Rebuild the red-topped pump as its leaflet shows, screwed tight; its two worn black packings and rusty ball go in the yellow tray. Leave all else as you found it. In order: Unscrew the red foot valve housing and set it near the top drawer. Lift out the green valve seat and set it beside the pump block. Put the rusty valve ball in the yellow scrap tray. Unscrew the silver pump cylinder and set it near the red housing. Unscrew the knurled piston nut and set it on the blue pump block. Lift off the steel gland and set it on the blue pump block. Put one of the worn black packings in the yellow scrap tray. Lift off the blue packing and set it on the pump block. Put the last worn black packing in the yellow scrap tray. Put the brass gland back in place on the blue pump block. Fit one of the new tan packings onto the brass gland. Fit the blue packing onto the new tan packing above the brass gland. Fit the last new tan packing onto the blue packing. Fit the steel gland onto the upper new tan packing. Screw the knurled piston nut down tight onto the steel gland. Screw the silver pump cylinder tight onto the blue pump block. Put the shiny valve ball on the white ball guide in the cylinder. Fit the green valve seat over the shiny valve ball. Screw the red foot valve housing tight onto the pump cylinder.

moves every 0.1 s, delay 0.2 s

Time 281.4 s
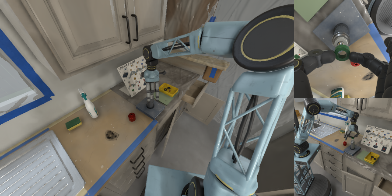C544 R508624403500600499516499401026t500473658i530595676m500522660r470601673e570517313 E510544

hold
hold
R501502500
R502503500
R502507500
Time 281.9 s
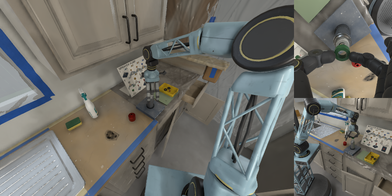C544 R508624403500600500516500401026t500473658i530595676m500522660r470595676e570517313 E510544

R501510500
R500512500
R500511500t500505498m500492497
R500509500t500502499m500497499
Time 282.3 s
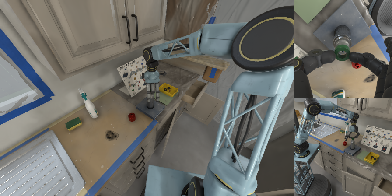C543 R509627403500600500516500401026t500473658i530595676m500522660r470595676e570517314 E510544

R500506500t500499500m500501500
R500503500
Rt500498500
Rt500498500m500502500
